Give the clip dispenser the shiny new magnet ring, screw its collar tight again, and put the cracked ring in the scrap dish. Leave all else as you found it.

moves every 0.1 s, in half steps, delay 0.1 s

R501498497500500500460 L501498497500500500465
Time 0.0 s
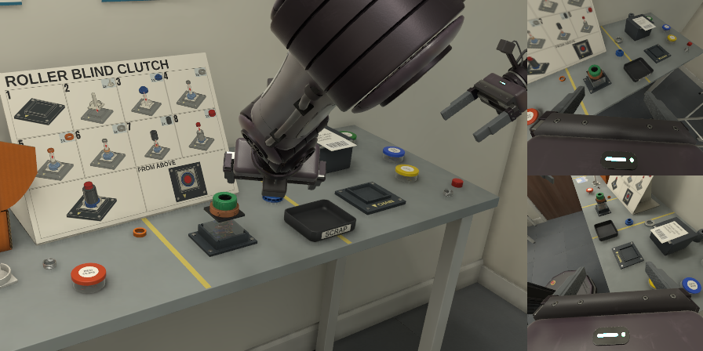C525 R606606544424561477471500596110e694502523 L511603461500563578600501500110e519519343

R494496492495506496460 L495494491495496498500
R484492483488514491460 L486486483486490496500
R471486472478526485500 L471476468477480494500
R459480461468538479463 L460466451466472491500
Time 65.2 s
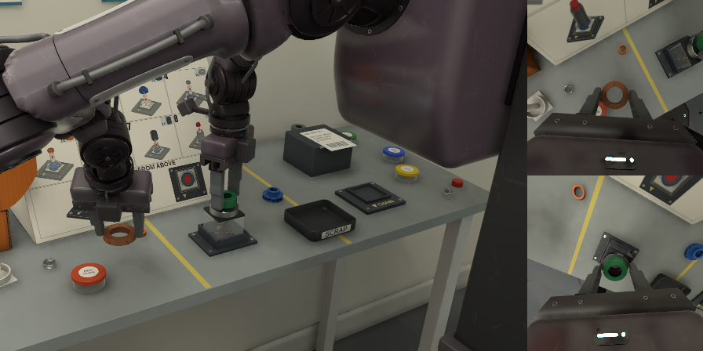C525 R493630493500600499541500591052e550515513 L453633465499591542600500503051e450547364

R502498499500396500500e497502499
R502498499500398500500e495502496
R504500500500396500474e497502499
R504498500498396501500e498504496
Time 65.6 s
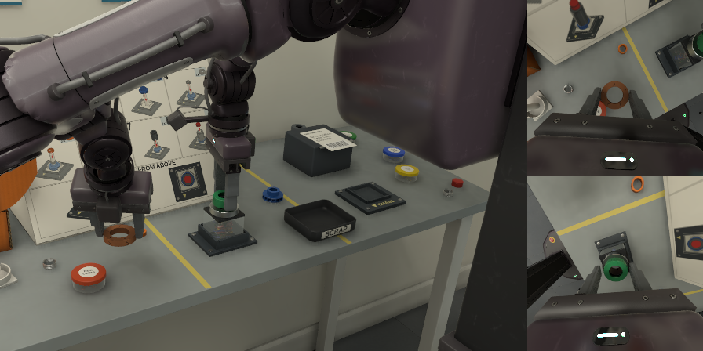C525 R493630493501600500455501589052e550516512 L453633465499591542600500503051e450547364

R504498500498404501500e498498496
R502498499501440502500 Le499504503
hold
hold
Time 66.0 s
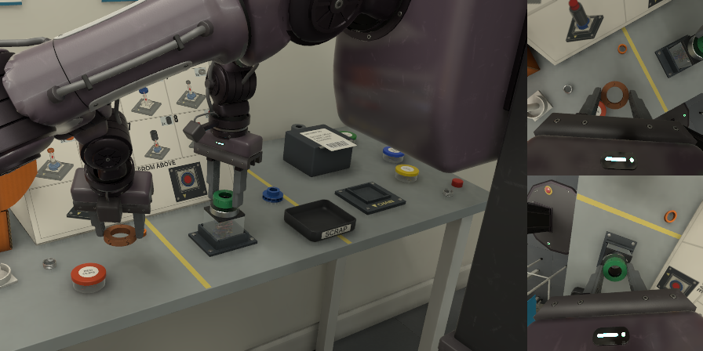C525 R493630493500600500414500551041e550514512 L453633465499591542600500503051e450547364

hold
hold
hold
R504498498500544500500
R504498498500588500500
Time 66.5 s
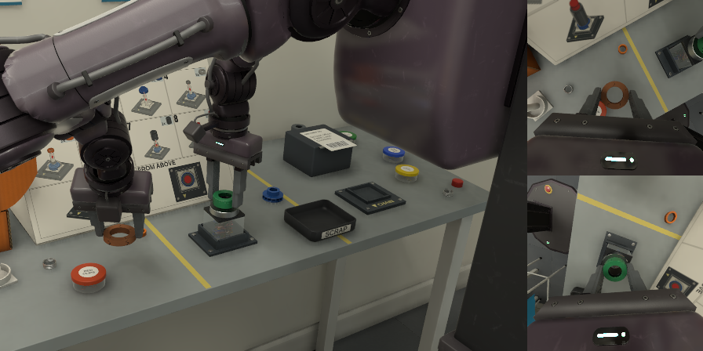C525 R493630493500600501417500555041e549514512 L453633465499591542600500503051e450547364

R504498498498602501500
R504498498498602501500
R504500498498604501500
R504500498500604500500
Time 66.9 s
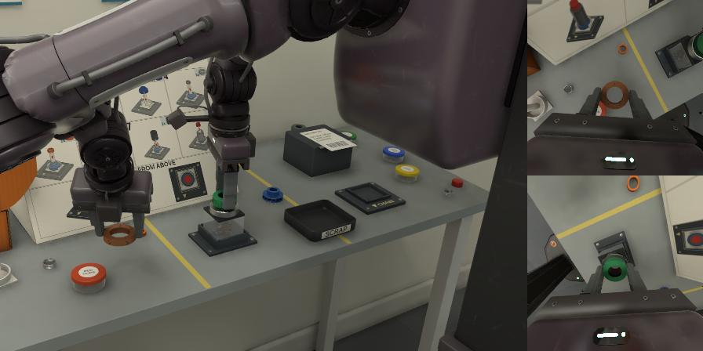C525 R493630493500600500479500598041e552521515 L453633465499591542600500503051e450547364

R504498498500602500500
R504498498500602500500
R504498498500602500500
R504498500498604501500
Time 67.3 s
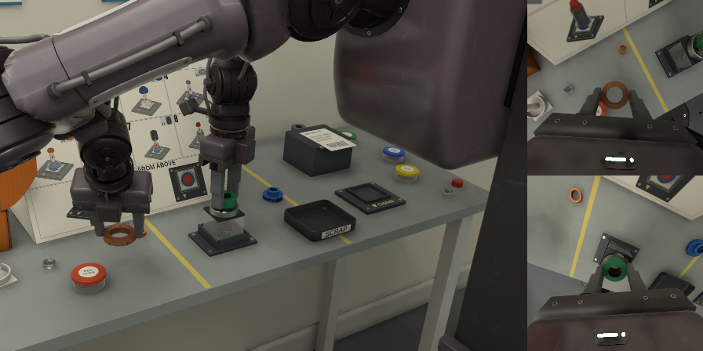C525 R493630493500600500554500584041e556529517 L453633465499591542600500503051e450547364

R504498500498604501500
R504498498499604498500
R504500498499602498500e499520494
R504500498499602498500e497506495
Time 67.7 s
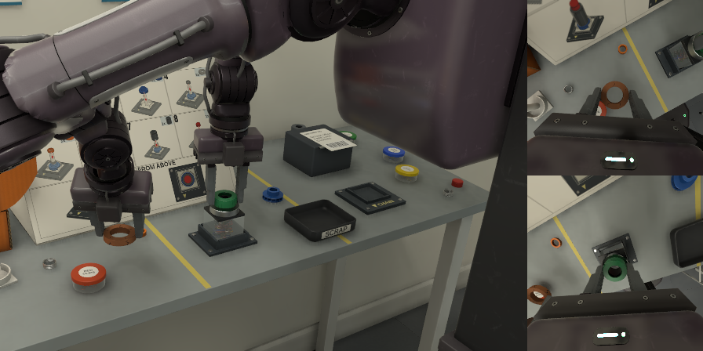C525 R493630493499600500598501521041e558536518 L453633465499591542600500503051e450547364

R504498498500604500500e496496497
R504498498500604500500e496498497
R504498500499602498500e495502496
R504498500497604499500e498506496
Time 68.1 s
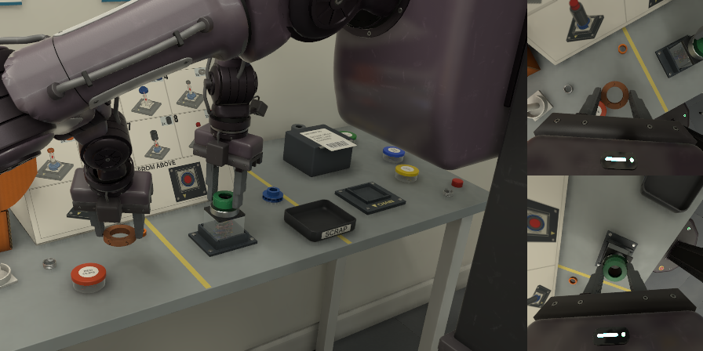C525 R493631493499600501584501445041e558537518 L453633465499591542600500503051e450547364

R504498498498604501500e496498497
R504498498500602500500e493498495
R504498498499604498500e492502493
R504498498497604499500e496498497
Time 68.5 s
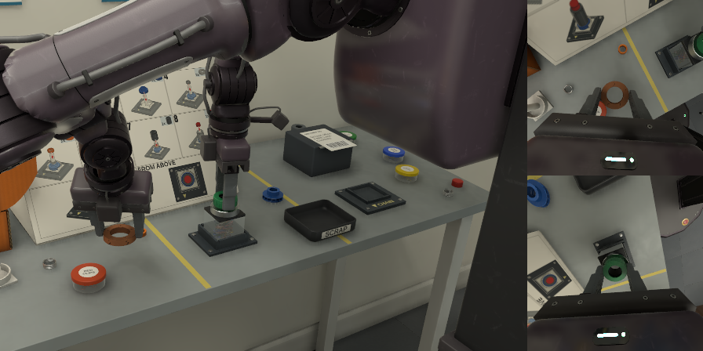C525 R493631494500600501521501402041e558537517 L453633465499591542600500503051e450547364

R505498497498604501500e496500497
R504498495498604501500
R503498496498602501500
R504498498497596499511
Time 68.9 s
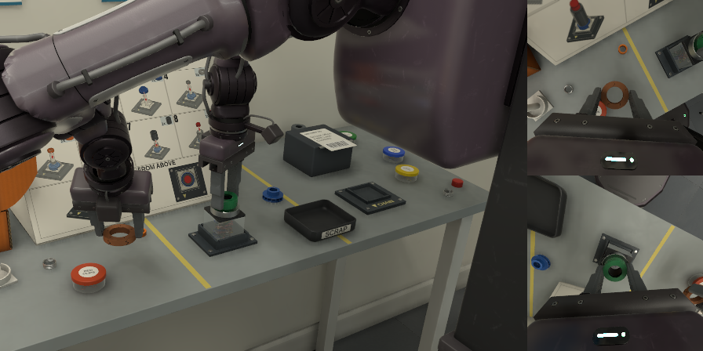C525 R493631493500600501445501417041e558538517 L453633465499591542600500503051e450547364

R504498498498560501500
R504498498498522501500
hold
hold
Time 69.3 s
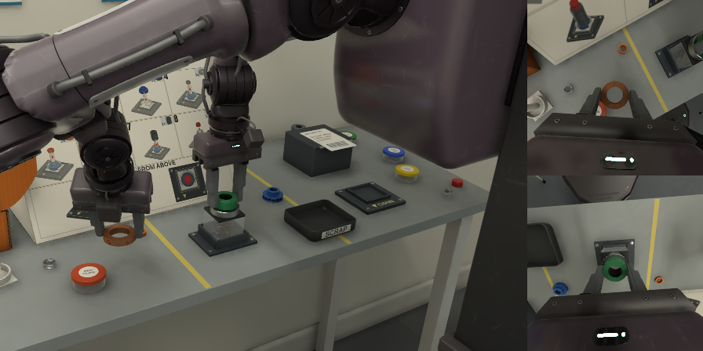C525 R493631493500600501418501442043e559542517 L453633465499591542600500503051e450547364

hold
R503498501500492500500
R503498501500456500500e491482500
R503498501500416500500
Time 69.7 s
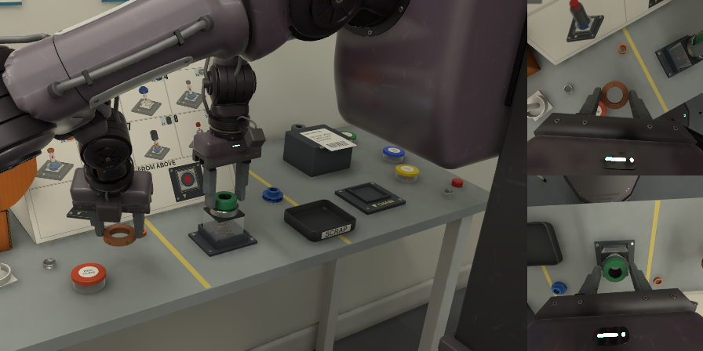C525 R493631493500600500423500436052e559542517 L453633465499591542600500503051e450547364

R503498501500400500500
R504498498500398500500
R504500498500396500500e491470500
R502498499501396502500
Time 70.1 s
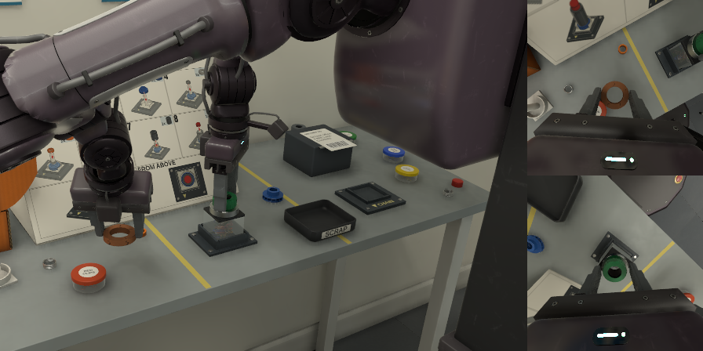C525 R493631493500600500477500403052e558536517 L453633465499591542600500503051e450547364

R503498501500396500500
R504498498500398500500e486468494
R502498499500398500500
R503498501500398500500
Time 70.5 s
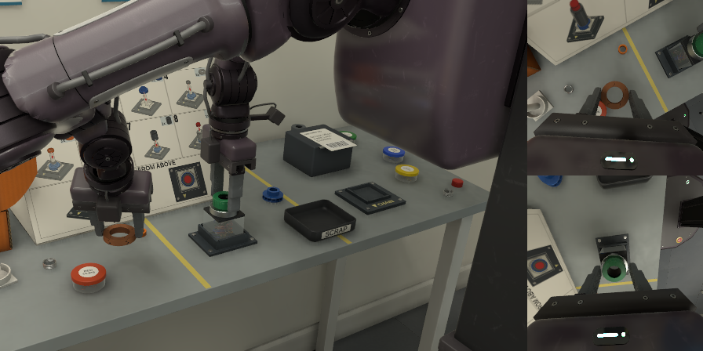C525 R493631493500600500561500421052e555529517 L453633465499591542600500503051e450547364

R504498500500396500500
R502498499500396500500e484468488
R502498499500398500500
R502498499500398500500
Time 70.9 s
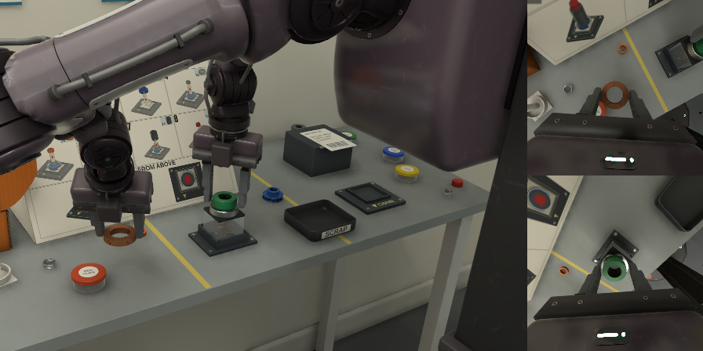C525 R493631493500600500599500487052e553522515 L453633465499591542600500503051e450547364

R504498500498396501500e485466485
R504498500498396501500e489478488
R503498501501398502500e494494494
R502500499500398500500e495504496
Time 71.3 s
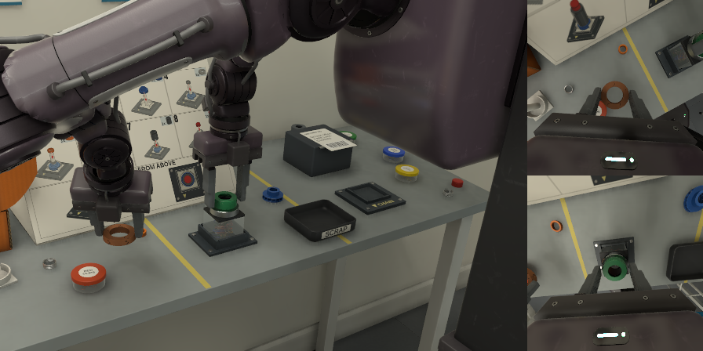C525 R493631493500600499584500554052e550516513 L453633465499591542600500503051e450547364

R502498499500396500500e495502496
R502498499500396500500e497504499
R504498500500398500500e500510500
R504500500500398500500e499506503
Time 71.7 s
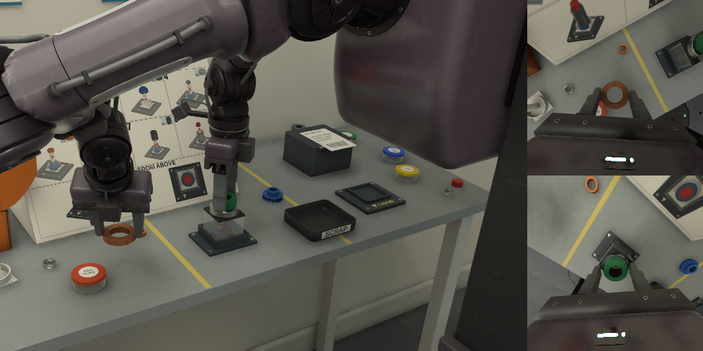C525 R493631493501600500512500599052e550516513 L453633465499591542600500503051e450547364

R502498499498396501500e497498499
R504498498500396500474e496500497
R504498498500396500500e497502499
R502498499500404500500e496502497
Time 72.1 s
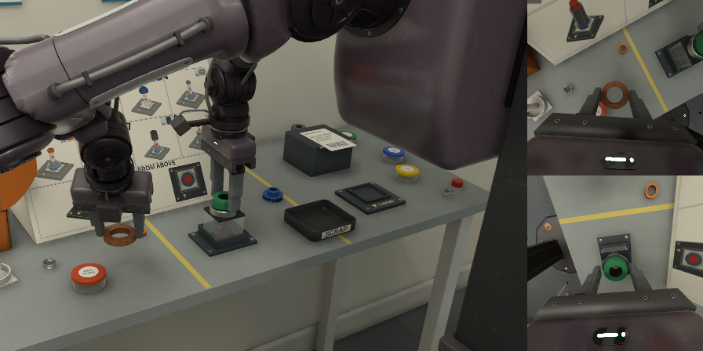C525 R493631493501600500439500579052e550516513 L453633465499591542600500503051e450547364

R503500501500440500500
hold
hold
hold
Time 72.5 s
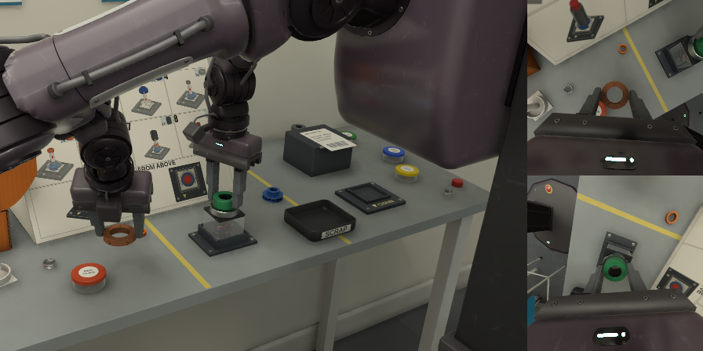C525 R493631493501600500414501551041e550516512 L453633465499591542600500503051e450547364

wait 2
R504500498500546500500
R504500498500594500500
R504500498500610500500
R504500498500610500500
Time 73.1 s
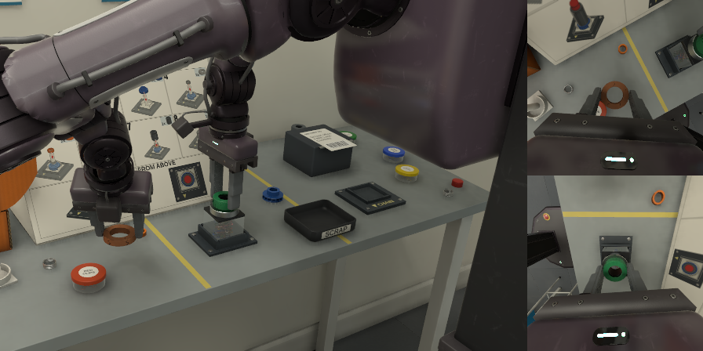C525 R493631493501600500445500583041e551519514 L453633465499591542600500503051e450547364

R504500498500610500500
R504500498500610500500
R504500498500610500500
R504500498500610500500
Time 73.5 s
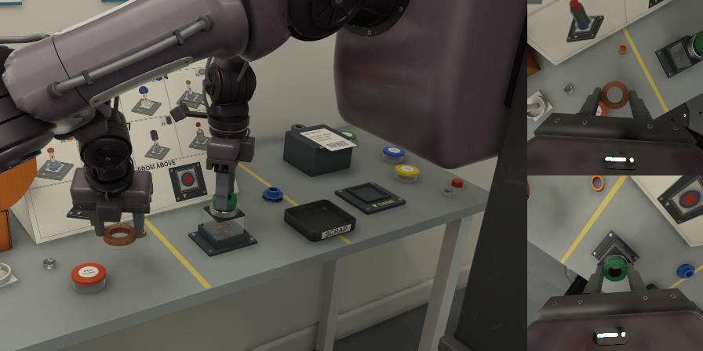C525 R493631493500600500525500597041e554527516 L453633465499591542600500503051e450547364

R504500500500610500500
R504500500500610500500
R504500498500608500500
R504500498500608500500e505522497
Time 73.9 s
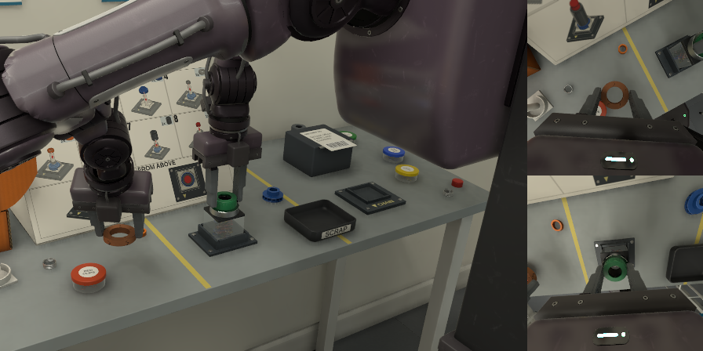C525 R493631493500600500589500546041e558535517 L453633465499591542600500503051e450547364

R504500500498610501500e499508498
R504500500500606500500e496500497
R504500498499584498500e493496495
R504500498499562498500
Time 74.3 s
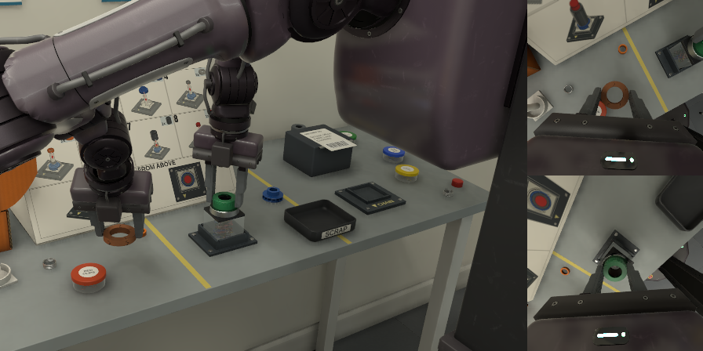C525 R493631493499600500595501469041e559538518 L453633465499591542600500503051e450547364

R505500497499552498500
R505500497499550498500e495502496
R505500497499550498500e494492497
R505500497499550498500
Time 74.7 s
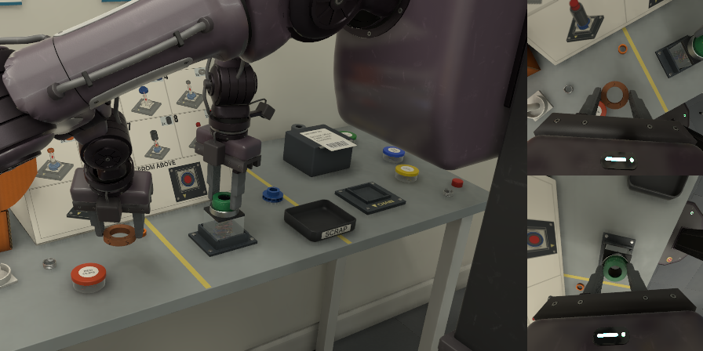C525 R493631493499600501575501434041e559538517 L453633465499591542600500503051e450547364

R505500497497548499500e495502496
R505500497497548499500e494494497
R505500497497550499500
R505498497499550498500
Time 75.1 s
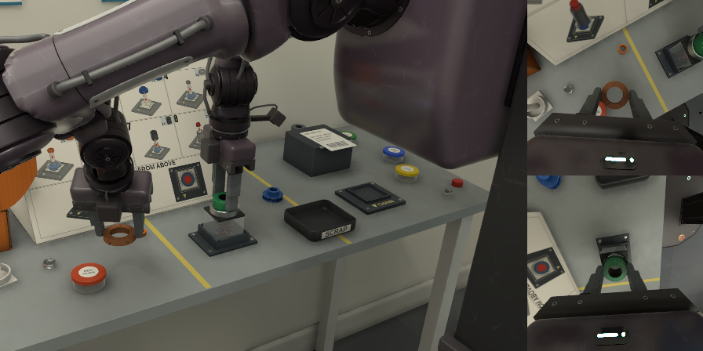C525 R493631494499600501546501411041e558537517 L453633465499591542600500503051e450547364

R505498497499552498500e494494497
R504498498500550500500
R504498498500500500500
hold
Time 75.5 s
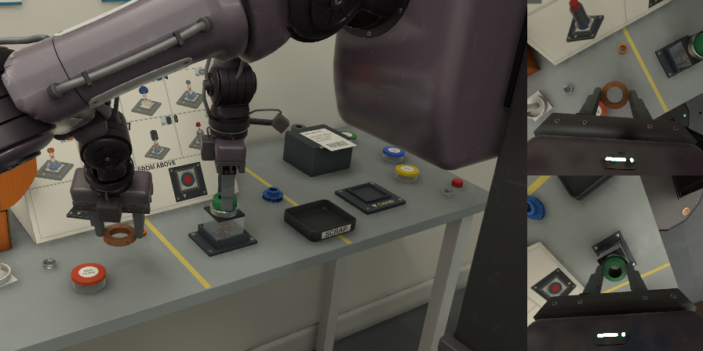C525 R493631493500600501517501401042e558537517 L453633465499591542600500503051e450547364

hold
R502498499
hold
R502498499500498500529
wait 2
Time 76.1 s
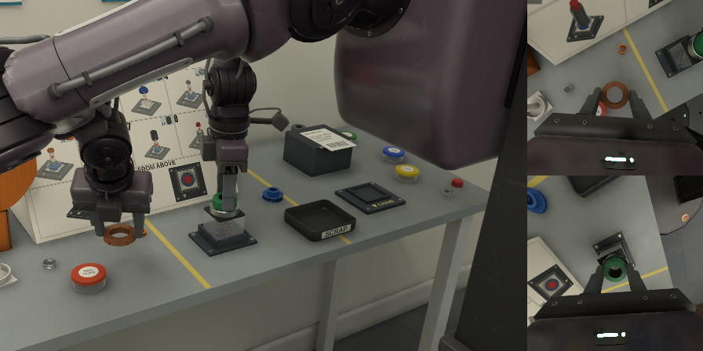C525 R493631494500600501524501403041e558536517 L453633465499591542600500503051e450547364

hold
hold
hold
hold
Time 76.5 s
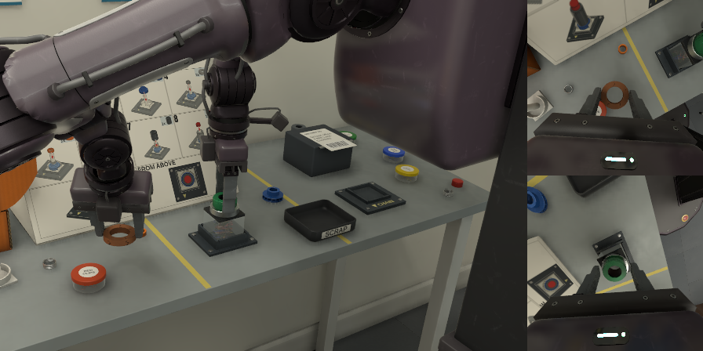C525 R493631493500600501525501403064e558536517 L453633465499591542600500503051e450547364

hold
hold
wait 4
R504488498 L504488500
R504472498e497476504 L504474500500502500500
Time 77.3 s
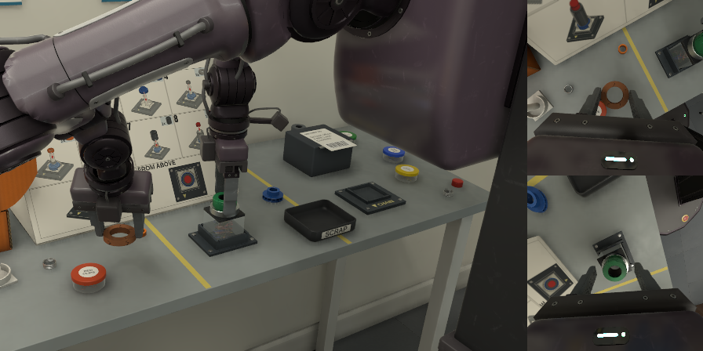C525 R493631493500600501525501403070e558536517 L453633465499591542600500503051e450547364

R517462511500492504500e513464520 L517458507
R538462529502480508500e544464540 L534446516500504500500
R561472547503468510500 L557450531500506500500
R579486558506460511500 L577464542500506500500
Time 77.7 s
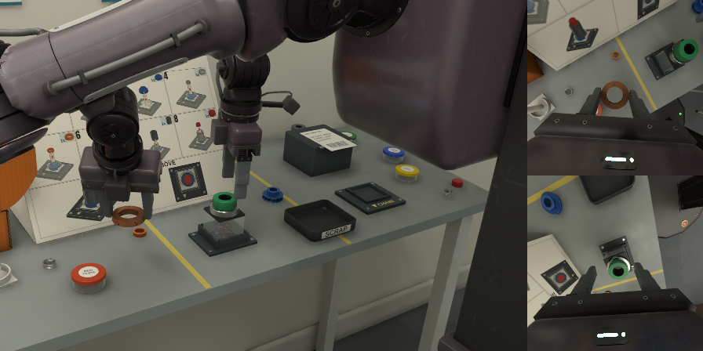C525 R498623497496600502535503406070e563530522 L457623468500591542600500501051e449545365

R585496561507458512500 L587482548500506500500
R585498561508458514500 L587492548500508500500
R585500561509458513500 L589498548500508500500
R585500561510458510500 L589498548500506500500
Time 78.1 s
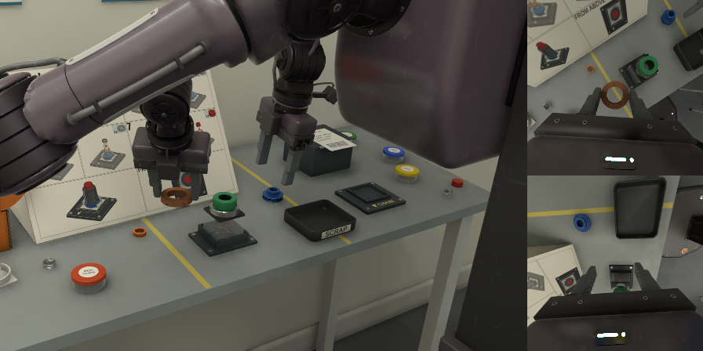C525 R516623511485599504562512422070e586526533 L476620479503591542600499495051e450556376

R585500561512456509500 L589498548500506500500
R585502561513458511500 L587498548500506500500
R586500563515458510500 L589498548500506500500
R586500563515458510500 L589498548500506500500e529524591
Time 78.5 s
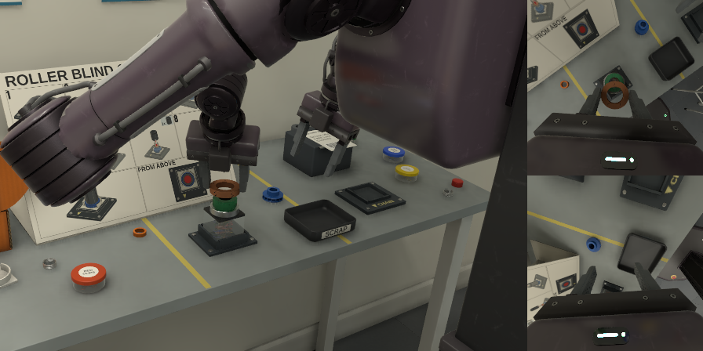C525 R532623523477597507580523444070e614523535 L493620488504591541600499491051e455567394

R580500559515460510500 L589498548501506502500e525512593
R572498554516464509500 L586498547500506500500e523498594
R558498541514472506500 L586498547500506500500e531496592
R539500527509480504500 L585498545500508500500e543500584
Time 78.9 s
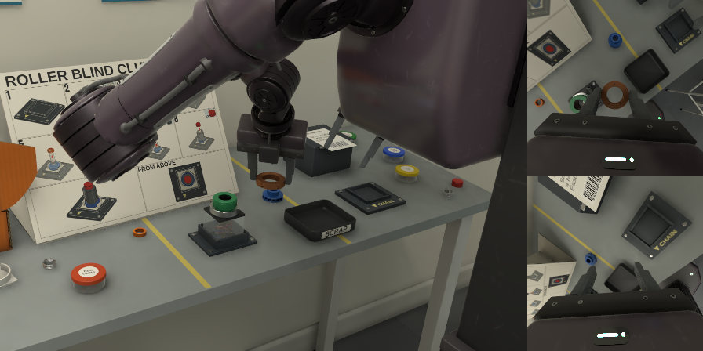C525 R552623538466594510590535475070e639521527 L515620501506591541599500486051e461570414

R522498515505488502500 L584504543502508499500
L583514544502506499500
R499498498 L569530536500506500500
L550546525502506499500
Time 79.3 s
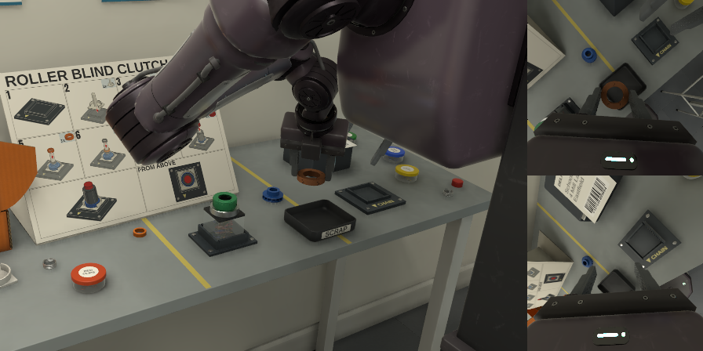C525 R556623541464593510591537483070e645521523 L532622510508591541598500482051e472571430

L527550513
L508540502502502499500
L501522497
L498508496
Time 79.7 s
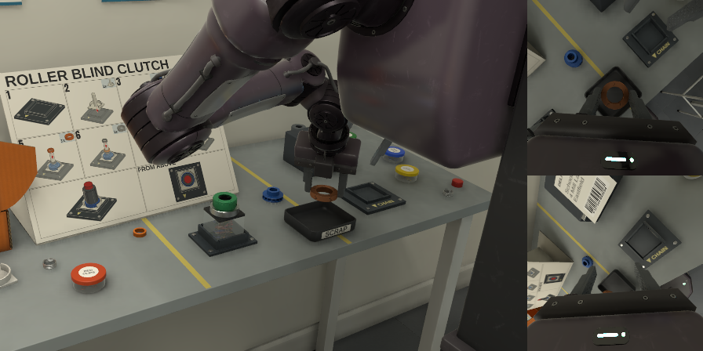C525 R556623541464593510591537483070e645521524 L539633514509591541598500478051e476572433

hold
hold
hold
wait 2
R495498496 L497498495
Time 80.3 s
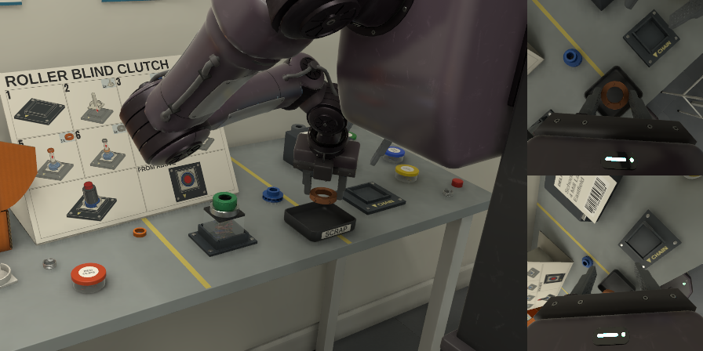C525 R556623541464593510591537483070e645521524 L539633514509591541598500478051e476572433

hold
hold
hold
L501514497
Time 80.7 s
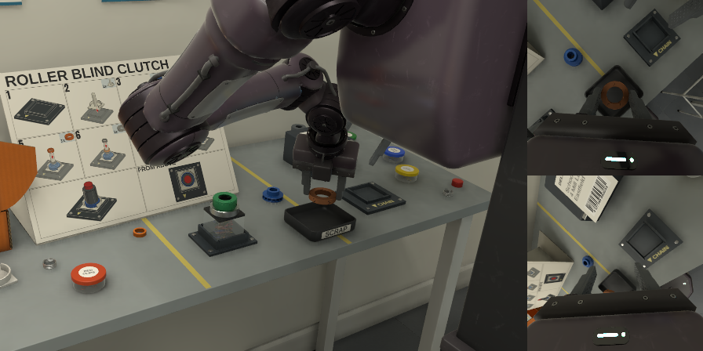C525 R555623541465593510591537483070e644521524 L539633514509591541598500478051e475572432

L501532497
L499544498
L499548498
L498540496
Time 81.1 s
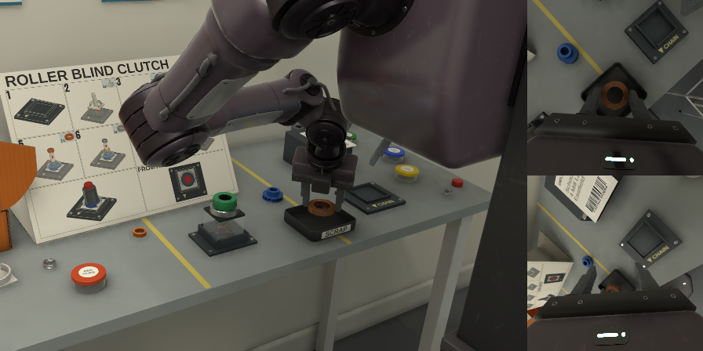C525 R555623541464593510591537483070e644521524 L539640514509591541598500478051e475572432

L501524497
L501512497
L501506497500498500510
L499504498500498500506
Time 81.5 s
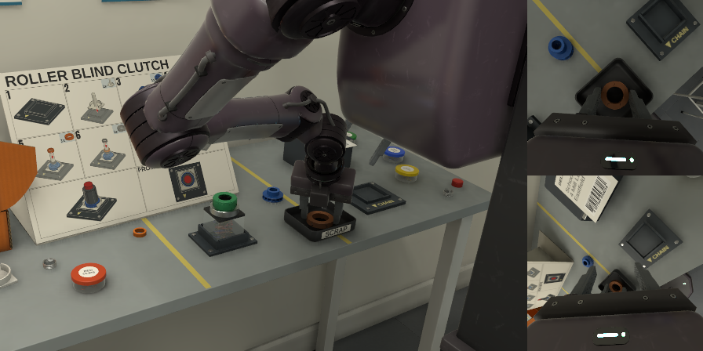C525 R555623541464593510591537483070e644521524 L539646514509591541598500478051e476573432

hold
hold
hold
hold
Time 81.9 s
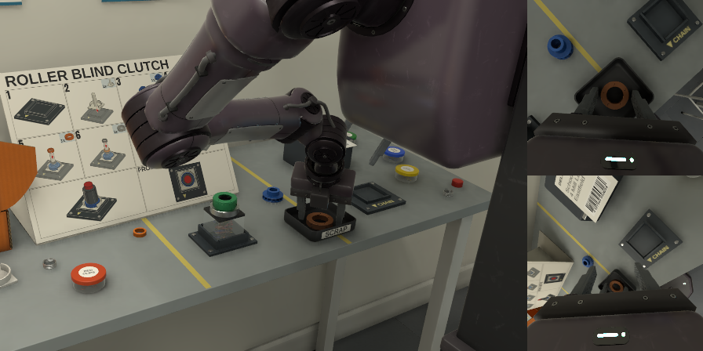C525 R555623541464593510591537483070e644521524 L539647514509591541598500479061e476573432

hold
hold
L500484496
L500468496500500500513
L501452497
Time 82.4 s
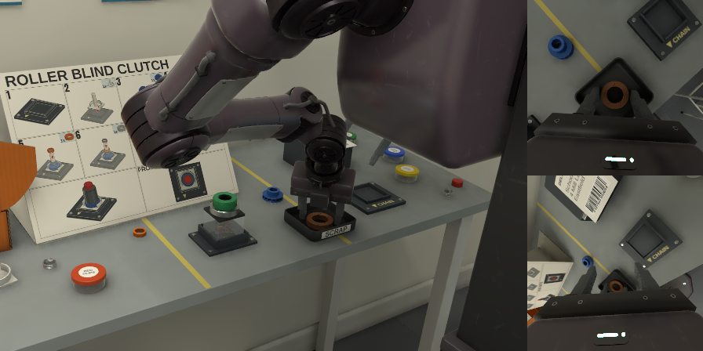C525 R555623541464593510591537483070e644521524 L539646514509591541598500479057e476573432

L502440495
L507426487e505504502
L514418479
L521422471
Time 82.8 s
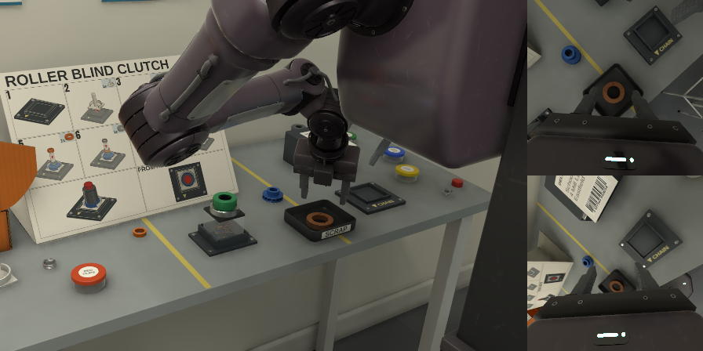C525 R555623541464593510591537483070e644521524 L539633513509591541598500479069e476573432

L523434467500500500500
L519452472e511492521
L512470480e498480526
L505486488e496484518
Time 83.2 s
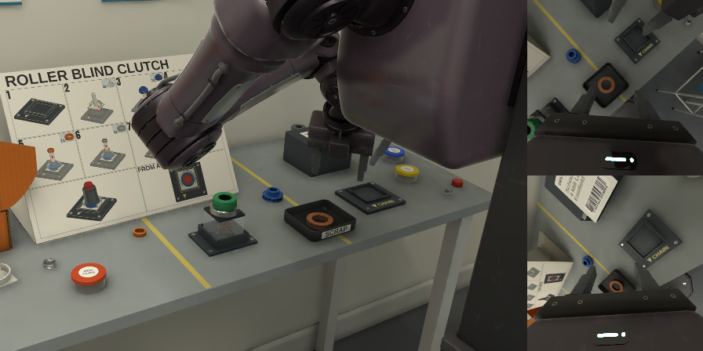C525 R555623541464593510591537483070e644521524 L544619507509591541598500479070e479573434

hold
hold
hold
L501498497
hold
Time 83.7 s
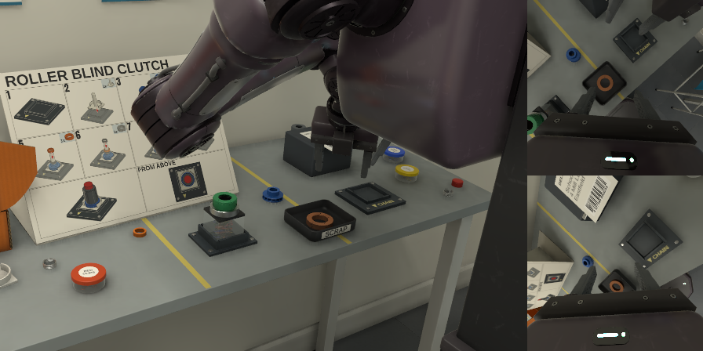C525 R555623541464593510591537483070e644521524 L544617506509591541598500479070e478571437

hold
hold
hold
hold
